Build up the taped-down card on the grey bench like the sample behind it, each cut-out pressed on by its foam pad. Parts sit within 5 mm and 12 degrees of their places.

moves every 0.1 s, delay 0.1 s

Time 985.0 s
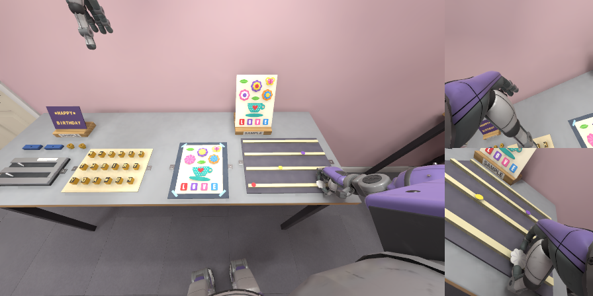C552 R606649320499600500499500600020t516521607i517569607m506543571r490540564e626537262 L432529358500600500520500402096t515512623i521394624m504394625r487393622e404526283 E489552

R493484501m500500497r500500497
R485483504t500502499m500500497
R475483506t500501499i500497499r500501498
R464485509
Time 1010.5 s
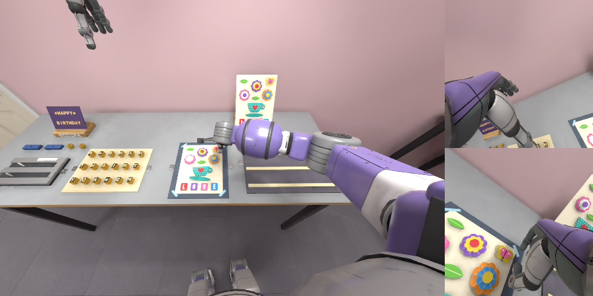C552 R503637363500600501499499600017t517525606i517569608m506544574r490540566e571574306 L432528358500600500520500402096t515512623i521394624m504394625r487393622e404526284 E489552

R554499499e543488485
R554501498e541487484
R555499499
R555502498
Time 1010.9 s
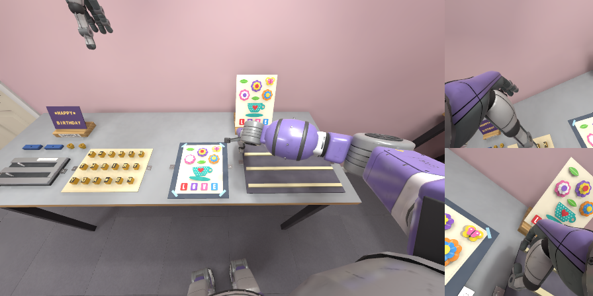C552 R523637363500600500499500600017t517525606i517569608m506544574r490540566e589569300 L432529358500600500520500402096t515512623i521394624m504394625r487393622e405526284 E489552

R554500499
R554500499
R555500499
R553500499
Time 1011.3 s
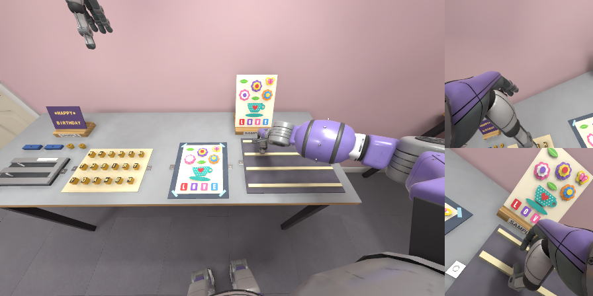C552 R549637362500600500499500600017t517525606i517569608m506544574r490540566e604562291 L432528358500600500520500402096t515512623i521394624m504394625r487393622e405526284 E489552

R555501499e522479483
R555501499
R555502499
R555505498
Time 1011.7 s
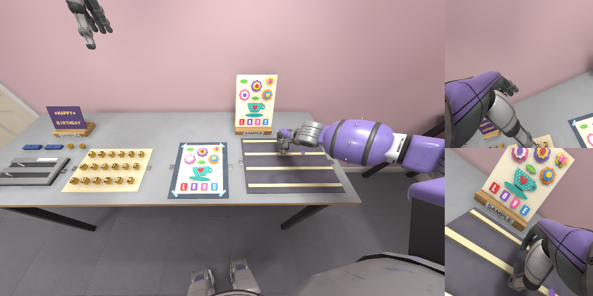C552 R572637362500600500499500600017t517525606i517569608m506544574r490540566e613554284 L432528358500600500520500402096t515512623i521394624m504394625r487393622e405526284 E489552

R553507499
R547509499
R537511499
R525512499
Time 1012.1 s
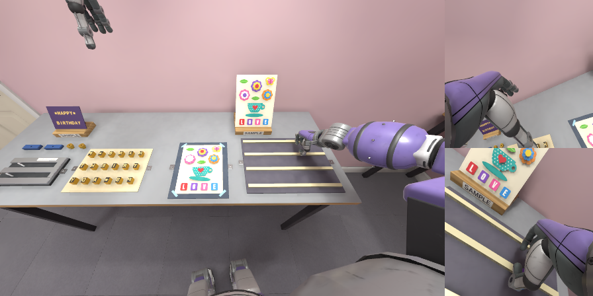C552 R592639361500600500499500600017t517525606i517569608m506544574r490540566e618550279 L432528358500600500520500402096t515512623i521394624m504394625r487393622e405526284 E489552

R516512500
R508508500
hold
hold
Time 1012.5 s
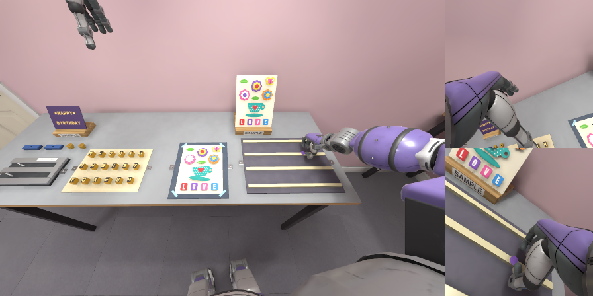C552 R602644361500600500499500600017t517525606i517569608m506544574r490540566e617551279 L432528358500600500520500402096t515512623i521394624m504394625r487393622e405526284 E489552

hold
R499507500
R499514500
R500514500
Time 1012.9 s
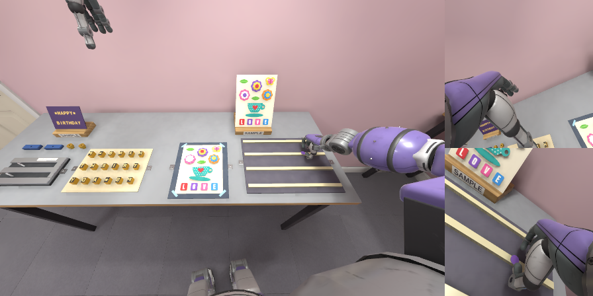C552 R602646361500600500499500600017t517525606i517569608m506544574r490540566e617552279 L432528358500600500520500402096t515512623i521394624m504394625r487393622e405526284 E489552

R500509500
hold
hold
hold
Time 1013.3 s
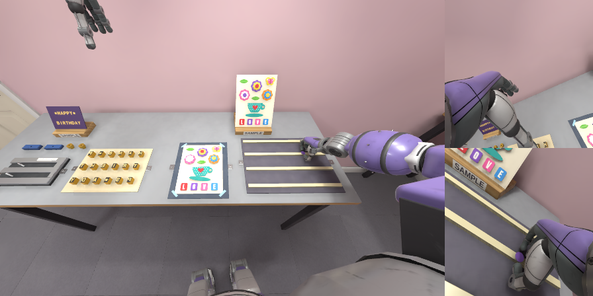C552 R602649361500600500499500600017t517525606i517569608m506544574r490540566e616555280 L432528358500600500520500402096t515512623i521394624m504394625r487393622e405526284 E489552

Rt501505500i501495500
hold
Ri501495500
Ri500495500
Ri500495500
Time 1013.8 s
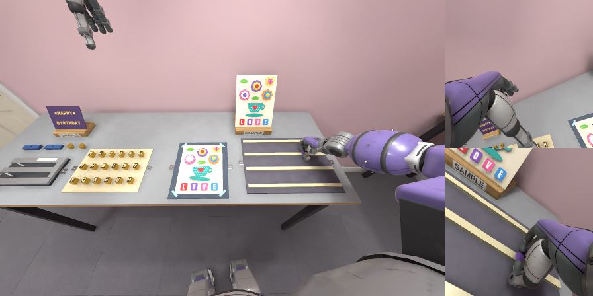C552 R602649361500600500499500600010t518529606i518565608m506544574r490540566e616555280 L432528358500600500520500402096t515512623i521394624m504394625r487393622e405526284 E489552

Rt500501500i501495500
Rt500503500i500500499
Rt500504500
Rt500504500i500501499
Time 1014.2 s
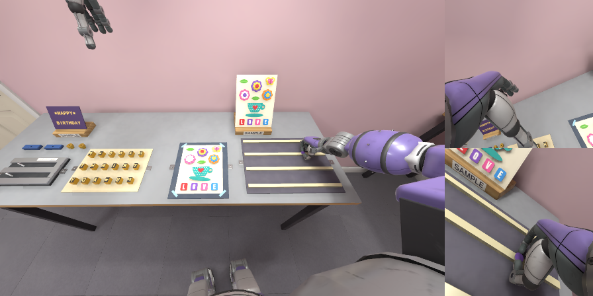C552 R602649361500600500500500600007t518531606i518561608m506544574r490540566e616555280 L432528358500600500520500402096t515512623i521394624m504394625r487393622e405526284 E489552

Rt500499500i500499500
Rt500501499i501496499m500500498r500500499
Rm500500497r500500497
R500499500m500500497
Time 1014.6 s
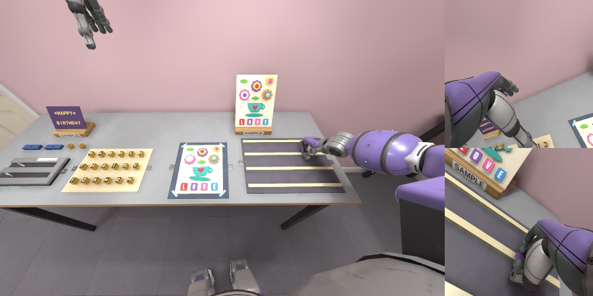C552 R602649361500600500500500600006t518532606i518562608m506544574r490540566e616555280 L432528358500600500520500402096t515512623i521394624m504394625r487393622e405526284 E489552

R500495500t500502499m500500497r500500497
R497489500t500503499i500496499m500500497r500500497
R493484500m500500497
R483482499m500500497r500501498
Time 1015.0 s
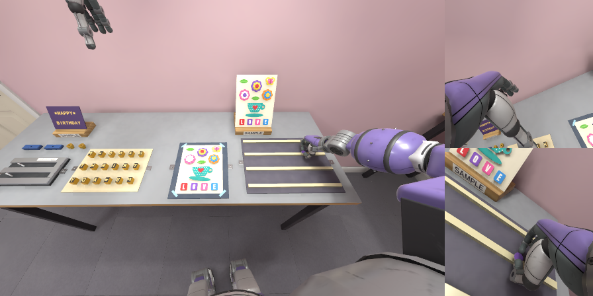C552 R601646361500600500500500600006t518532606i518561608m506544569r490540561e616553279 L432528358500600500520500402096t515512623i521394624m504394625r487393622e405526284 E489552

R473483499
R463486498
R452488497e496501506
R446490497
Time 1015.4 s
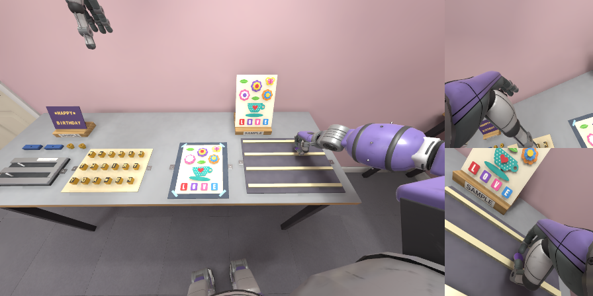C552 R588639360500600500500500600006t518532607i518561608m506544567r490541560e617552279 L432528358500600500520500402096t515512623i521394624m504394625r487393622e405526284 E489552

R444493498
R443498497
R443499497
R445499497
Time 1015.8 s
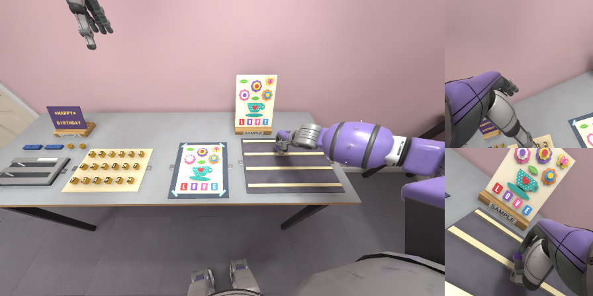C552 R565637359500600500500500600005t518532606i518561608m506544567r490541560e613556284 L432529358500600500520500402096t515512623i521394624m504394625r487393622e405526284 E489552

R444500497e476518520
R444500497e473517521
R443500497e470518521
R444500497
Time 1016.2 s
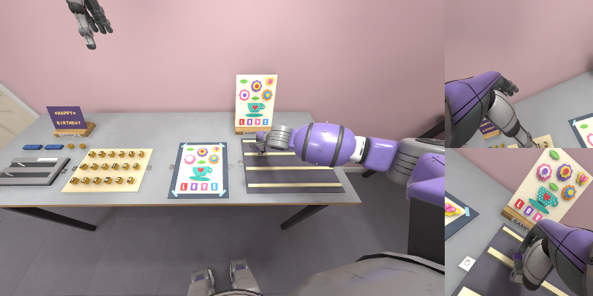C552 R541637358500600500500500600005t518532606i518561608m506544567r490541560e603564292 L432529358500600500520500402096t515512623i521394624m504394625r487393622e405526284 E489552

R444500497
R445499497
R445500497e459514516
R443500497e455512516
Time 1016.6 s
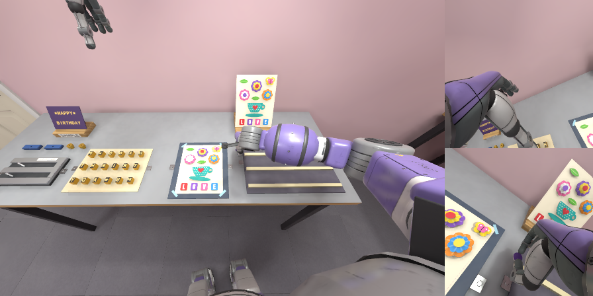C552 R518637356500600500500500600005t518532606i518561608m506544567r490541560e588572299 L432528358500600500520500402096t515512623i521394624m504394625r487393622e405526284 E489552

R444500497e454510514
R445502496e453509510
R445501497e451508508
R444503497e449506505
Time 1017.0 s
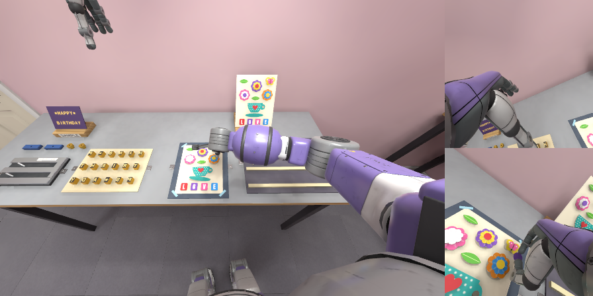C552 R494637355500600500500500600005t518532606i518561608m506544567r490541560e568576305 L432528358500600500520500402096t515512623i521394624m504394625r487393622e405526284 E489552

R445506496
R448507497
R457509498
R468511498
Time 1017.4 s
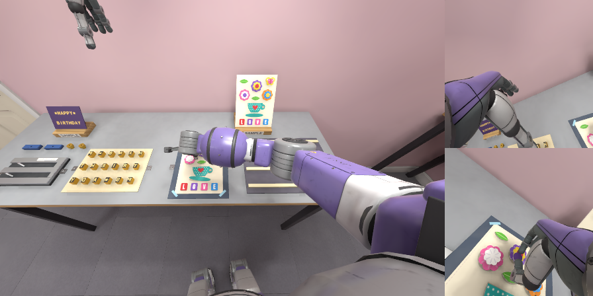C552 R472640354500600500500500600005t518532606i518561608m506544567r490541560e546579306 L432528358500600500520500402096t515512623i521394624m504394625r487393622e405526284 E489552

R479512499
R489510499
hold
R499502500
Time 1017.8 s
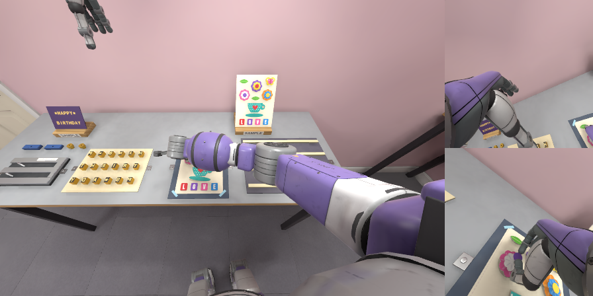C552 R464644353500600500500500600005t518532606i518561608m506544567r490541560e534580303 L432528358500600500520500402096t515512623i521394624m504394625r487393622e405526284 E489552

hold
hold
R501506500
R503513500500499500500
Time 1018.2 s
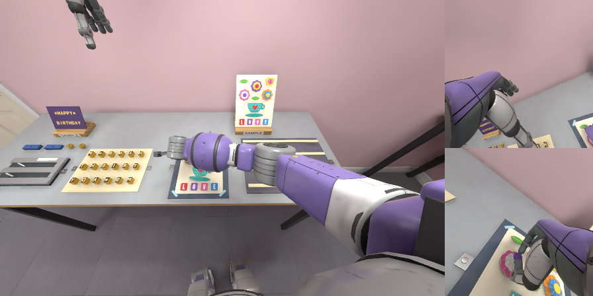C552 R464644353500600500499500600005t518532606i518561608m506544567r490541560e534580303 L432528358500600500520500402096t515512623i521394624m504394625r487393622e405526284 E489552

R502513500
R501509500
R500506500
R500505500
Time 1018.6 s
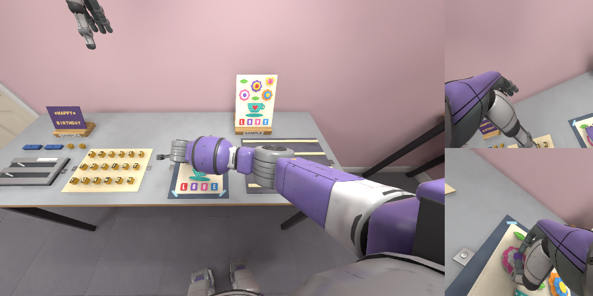C552 R465649353500600500499500600005t518532606i518561608m506544567r490541560e534581302 L432528358500600500520500402096t515512623i521394624m504394625r487393622e405526284 E489552

R500504500
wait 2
Rt500502500i500498500
R500503500t500500501i500499500
Rt500499500i500501500
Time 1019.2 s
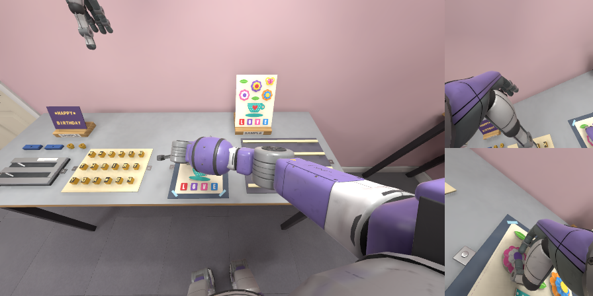C552 R464649354500600500498500600005t517532606i518561607m506544567r490541560e533581302 L432529358500600500520500402096t515512623i521394624m504394625r487393622e404526284 E489552

Rt500498500i500502500
Rt500497501i499503500
Rt500496501i499503500
Rt500495501i499505500
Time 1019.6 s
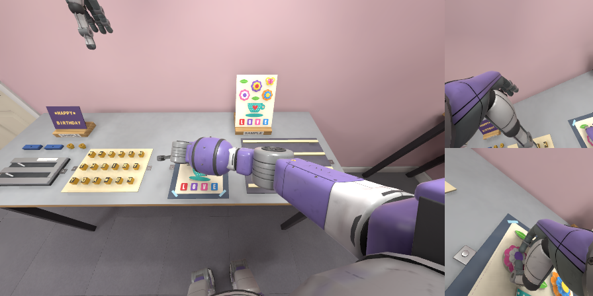C552 R465650353500600500499500600008t517530606i518562607m506544567r490541560e533582301 L432529358500600500520500402096t515512623i521394624m504394625r487393622e405526284 E489552

Rt500495500
Rt500496500
Ri500500501
hold
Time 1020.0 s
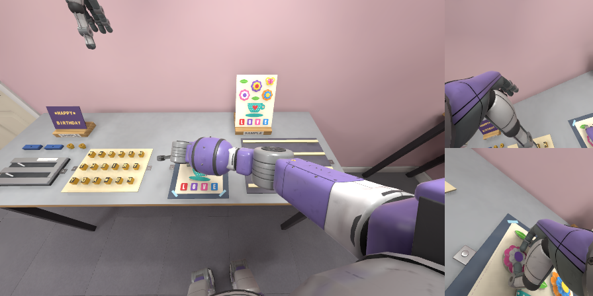C552 R465650353500600500499500600015t517525606i517567607m506544567r490541560e533582301 L432528358500600500520500402096t515512623i521394624m504394625r487393622e405526284 E489552

Rt500501500m500500507r500499506
Rt500505499i501496499m500500506r500499505
Rt500502500i500501500m500500506r500499505
hold
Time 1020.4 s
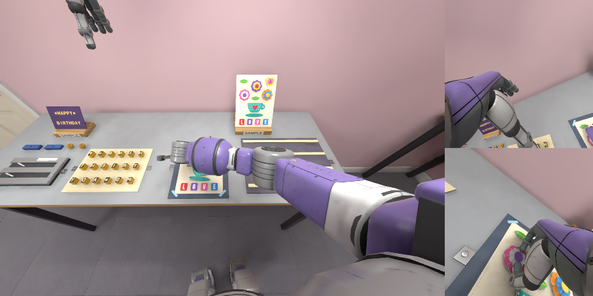C552 R465650353500600500499500600012t517527606i518565607m506544572r490540564e533582301 L432528358500600500520500402096t515512623i521394624m504394625r487393622e405526284 E489552

R500498500i499503501
R500493500i499502501e502495504
R500486500
R499478500
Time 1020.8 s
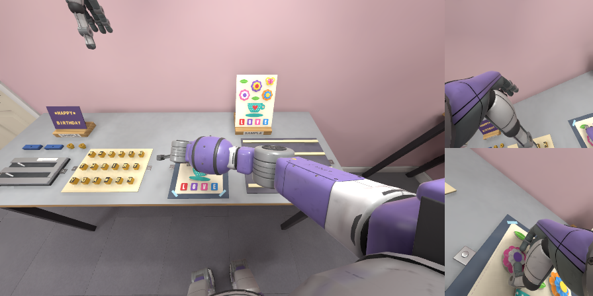C552 R465648353500600500499500600014t517527606i517567608m506544574r490540566e534581302 L432528358500600500520500402096t515512623i521394624m504394625r487393622e405526284 E489552

R499481499
R500489500i500499500
R500497500
hold
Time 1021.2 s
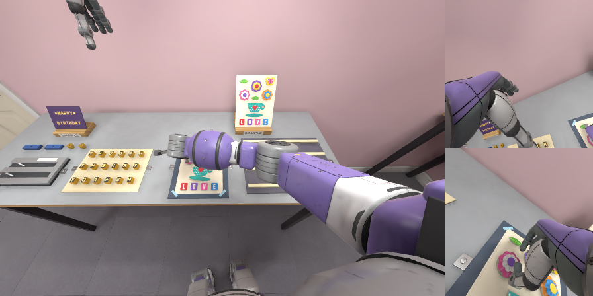C552 R465642353500600500499500600014t517527606i517567608m506544574r490540566e536579304 L432529358500600500520500402096t515512623i521394624m504394625r487393622e405526284 E489552

hold
Rt504502501i500503501m500500501
Rt525515503i498519508m499502517r500499507
Rt543533495i501544508m497527545r498508533
Rt544549482i504561495m497579545r495549553
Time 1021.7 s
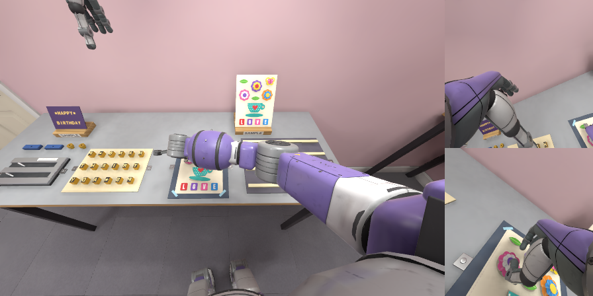C552 R464642353500600500499500600012t532534610i516578614m506543584r490539570e536579304 L432528358500600500520500402096t515512623i521394624m504394625r487393622e405526284 E489552

Rt523557469i510555482m499599515r492593533
Rt497550468i508529485m501583482r492592501
Rt488530479i506510492r498556481
Rt489511493i501497502m500512490
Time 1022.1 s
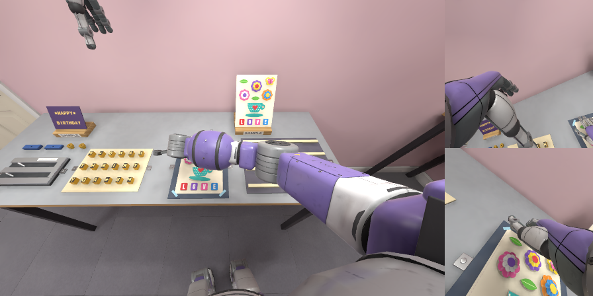C552 R464642353500600500499500600030t565598576i525639602m504646609r482631610e535579304 L432528358500600500520500402096t515512623i521394624m504394625r487393622e405526284 E489552

Rt497493506i495477517m499480514r502495504
Rt495478514i491446527m499431521r503455518
Rt485465514i493421520m501400489r506413498
Rt472456504i497433507m503418459r507414461
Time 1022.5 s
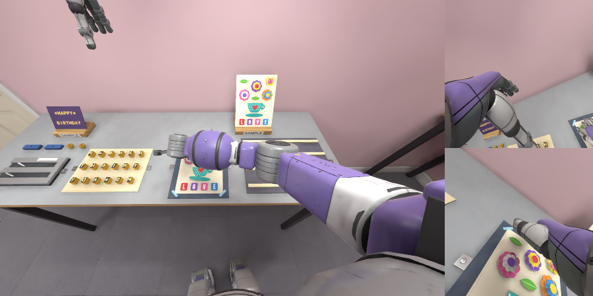C552 R464642353500600500499500600001t555590584i518604624m503606625r484611618e536579304 L432528358500600500520500402096t515512623i521394624m504394625r487393622e405526284 E489552

Rt471462497i500464498m502460455r504448447
Rt479474493m501491477r502486463
Rt489488496i500496499m500498493
Rt495498496i500497499m500500495
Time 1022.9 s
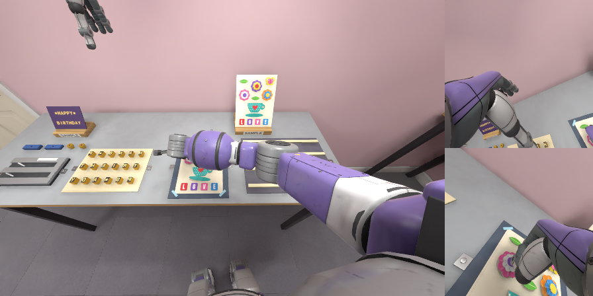C552 R464642353500600500499500600000t525546584i517551626m506544579r490540568e536579304 L432528358500600500520500402096t515512623i521394624m504394625r487393622e405526284 E489552

R500501500t499500498
R500502500t499499498i500498499
R499505500i500499500
R500509500t499499499
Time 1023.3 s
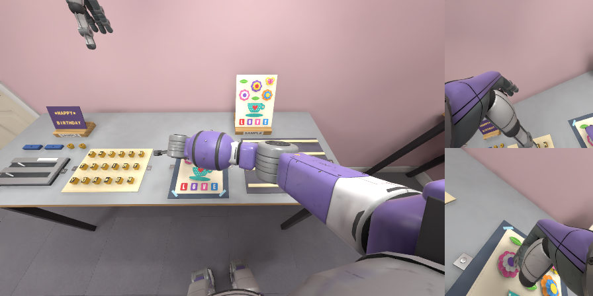C552 R464642353500600500499500600000t522545581i517548624m506544575r490540566e535579304 L432529358500600500520500402096t515512623i521394624m504394625r487393622e405526284 E489552

R500506500
R500497500
R499493511
R497494531
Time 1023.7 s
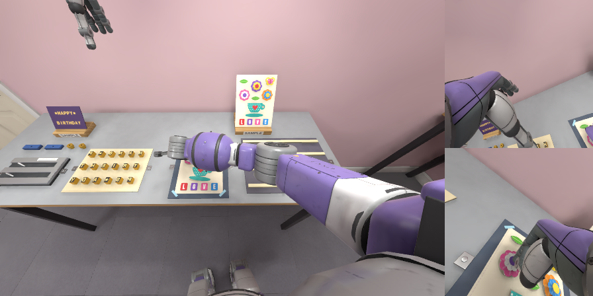C552 R464643354500600500498500600000t521544580i517548625m506544575r490540566e535580303 L432529358500600500520500402096t515512623i521394624m504394625r487393622e405526284 E489552

R496501539e475482506
R496508535e471482503
R498511523e476489499
R499512510e484497496
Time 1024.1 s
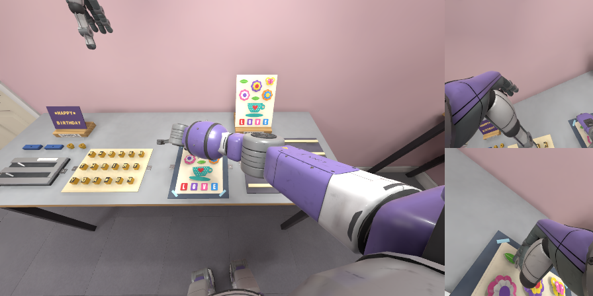C552 R463644367500600500499500600000t521544580i517548625m506544575r490540566e526573305 L432529358500600500520500402096t515512623i521394624m504394625r487393622e405526284 E489552

R500505502e495500498
R500492500
R511487497
R530489490
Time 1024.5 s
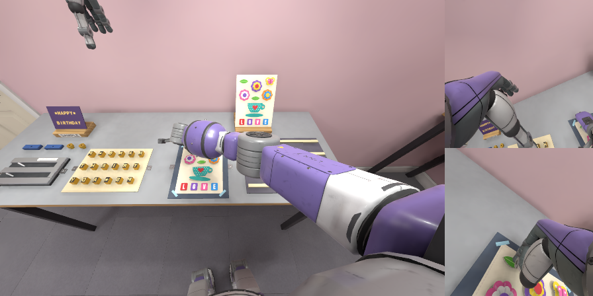C552 R463644369500600500498500600000t521544580i517548624m506544575r490540566e523572305 L432528358500600500520500402096t515512623i521394624m504394625r487393622e405526284 E489552

R542495486
R537499488
R523504492
R510509496e510501500
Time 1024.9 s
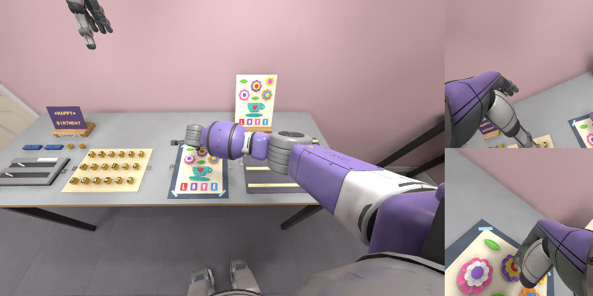C552 R477643364500600500498500600000t521544580i517548624m506544575r490540566e543575308 L432528358500600500520500402096t515512623i521394624m504394625r487393622e404526284 E489552

hold
R500497500
R500493500
hold
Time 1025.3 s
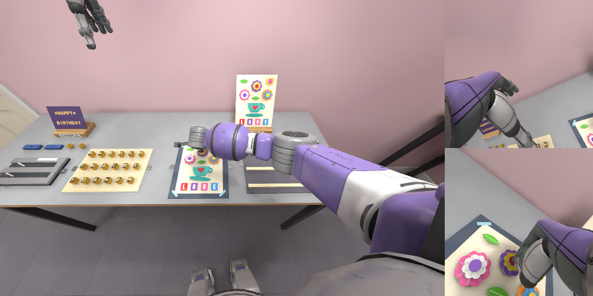C552 R479643364500600500499500600000t521544580i517547624m506544575r490540566e546575308 L432529358500600500520500402096t515512623i521394624m504394625r487393622e405526284 E489552

hold
hold
R514500502
R530499504
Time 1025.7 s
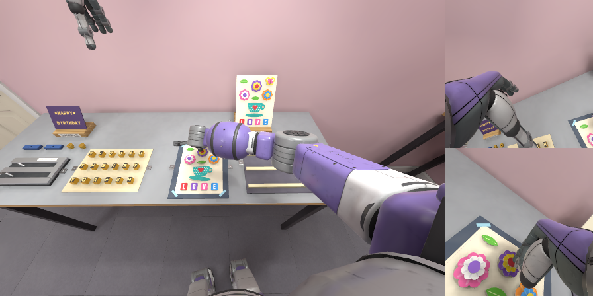C552 R479643364500600500499500600000t521544580i517548624m506544575r490540566e546575309 L432529358500600500520500402096t515512623i521394624m504394625r487393622e405526284 E489552

R543500506
R545501507
R541502506e535495498
R533502504e527494498
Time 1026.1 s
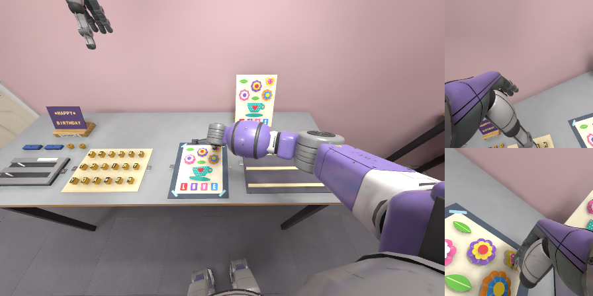C552 R496643367500600500499500600000t521544580i517548624m506544575r490540566e560575308 L432528358500600500520500402096t515512623i521394624m504394625r487393622e404526284 E489552

R519501503
R507501501
hold
R500500500
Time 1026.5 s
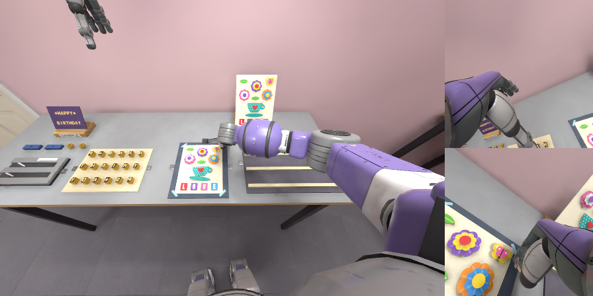C552 R503643368500600500498500600000t521544580i517548624m506544575r490540566e568573308 L432529358500600500520500402096t515512623i521394624m504394625r487393622e404526284 E489552

R500501500
R501506500
R500512499
R500512499
R499509499
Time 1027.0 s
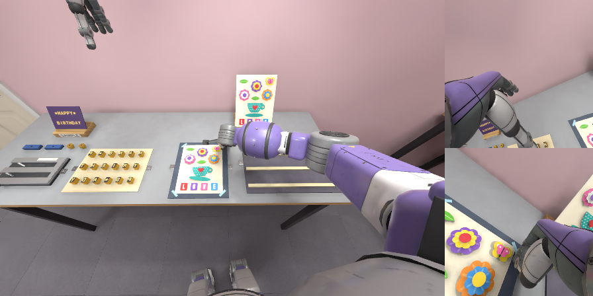C552 R504646367500600500499500600000t521544580i517548624m506544575r490540566e567574307 L432529358500600500520500402096t515512623i521394624m504394625r487393622e405526284 E489552

R499505500
R498502501
R497500501
R496500501
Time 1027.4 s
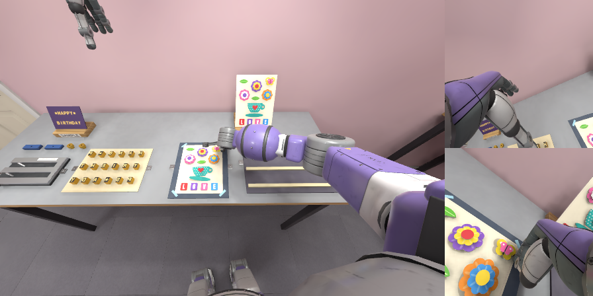C552 R503648367500600500499500600000t521544580i517547624m506544575r490540566e566576307 L432528358500600500520500402096t515512623i521394624m504394625r487393622e405526284 E489552

R496500501i500501500
R496500501
hold
Ri500500501
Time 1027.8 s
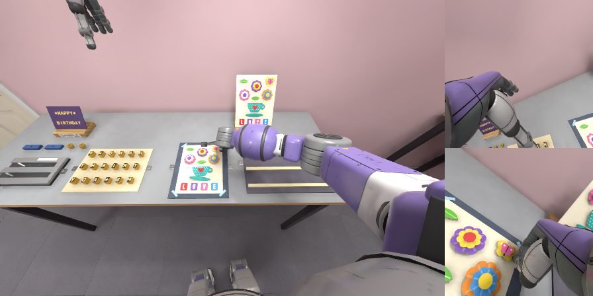C552 R502648368500600500499500600000t521544580i517547624m506544575r490540566e564576307 L432529358500600500520500402096t515512623i521394624m504394625r487393622e405526284 E489552

hold
hold
R501499500
R502497500
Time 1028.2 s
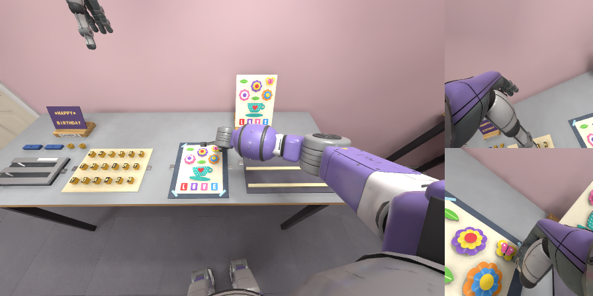C552 R501648368500600500499500600000t521544580i518547624m506544575r490540566e564576307 L432529358500600500520500402096t515512623i521394624m504394625r487393622e405526284 E489552

R502492500
R499489500
R494490502
R488494504
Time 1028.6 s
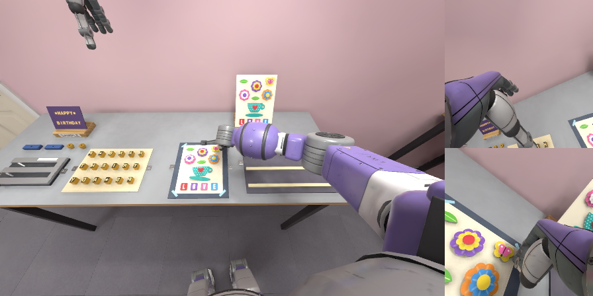C552 R502645368500600500499500600000t521544580i518547624m506544575r490540566e565575307 L432529358500600500520500402096t515512623i521394624m504394625r487393622e405526284 E489552

R484498505
R484501504
R490506503
R497509501e494501501
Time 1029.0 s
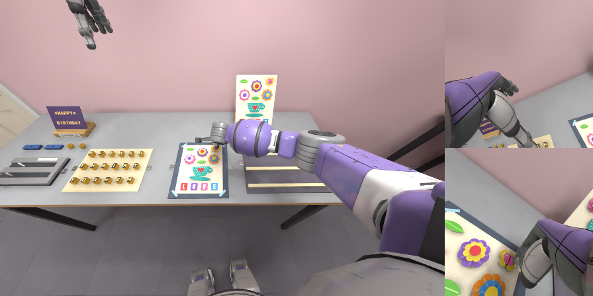C552 R497644369500600500499500600000t521544580i518547624m506544575r490540566e560575308 L432529358500600500520500402096t515512623i521394624m504394625r487393622e405526284 E489552

R500507499
R501503500
Ri499502501
hold
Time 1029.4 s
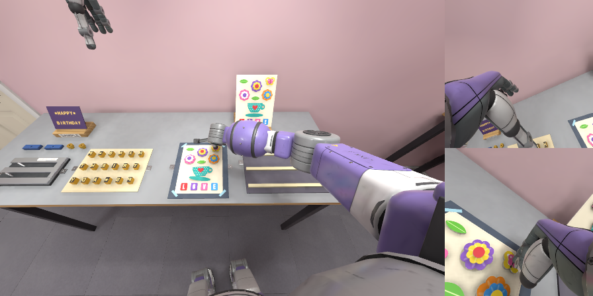C552 R495646370500600500499500600000t521544580i518546624m506544575r490540566e558575309 L432528358500600500520500402096t515512623i521394624m504394625r487393622e405526284 E489552

R501502499i499503501
R501498499
R503494499
R514493496i500502501
